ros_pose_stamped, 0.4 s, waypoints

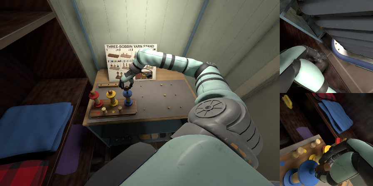R 425 -217 1020, 1 0 -100, 26 97 0, 15, tips 13 25 104, 20 50 105, 4 55 105. L 39 246 467, -25 13 -96, -85 44 28, 81, tips 13 10 103, 18 -89 104, 3 -90 105. Base. Head -36 48. Camera 85 -47 1437, 50 -39 -77, -58 -81 3
right_pose: {position: {x: 0.4249, y: -0.2166, z: 1.0203}, orientation: {x: 0.132, y: 0.991, z: 0.001, w: 0.004}}
right_gripper: {position: 0.0147}
right_thumb: {thumb_x: 0.0128, thumb_y: 0.0252, thumb_z: 0.1038}
right_index: {index_x: 0.0200, index_y: 0.0498, index_z: 0.1049}
right_middle: {middle_x: 0.0043, middle_y: 0.0553, middle_z: 0.1049}
left_pose: {position: {x: 0.0391, y: 0.2464, z: 0.4666}, orientation: {x: 0.514, y: -0.846, z: -0.122, w: 0.075}}
left_gripper: {position: 0.0806}
left_thumb: {thumb_x: 0.0127, thumb_y: 0.0104, thumb_z: 0.1033}
left_index: {index_x: 0.0178, index_y: -0.0890, index_z: 0.1043}
left_middle: {middle_x: 0.0034, middle_y: -0.0895, middle_z: 0.1052}
base: {forward: 0.0000, left: 0.0000, turn_left: 0.000}
head: {pan: -0.621, tilt: 0.836}

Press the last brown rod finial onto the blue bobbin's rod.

right_pose: {position: {x: 0.4215, y: -0.2157, z: 1.0096}, orientation: {x: 0.131, y: 0.991, z: 0.002, w: 0.002}}
right_gripper: {position: 0.0002}
right_thumb: {thumb_x: 0.0140, thumb_y: 0.0386, thumb_z: 0.0996}
right_index: {index_x: 0.0187, index_y: 0.0439, index_z: 0.1029}
right_middle: {middle_x: 0.0049, middle_y: 0.0468, middle_z: 0.1014}
left_pose: {position: {x: 0.0394, y: 0.2465, z: 0.4665}, orientation: {x: 0.514, y: -0.846, z: -0.122, w: 0.075}}
left_thumb: {thumb_x: 0.0127, thumb_y: 0.0103, thumb_z: 0.1033}
base: {forward: -0.0002, left: -0.0001, turn_left: 0.000}
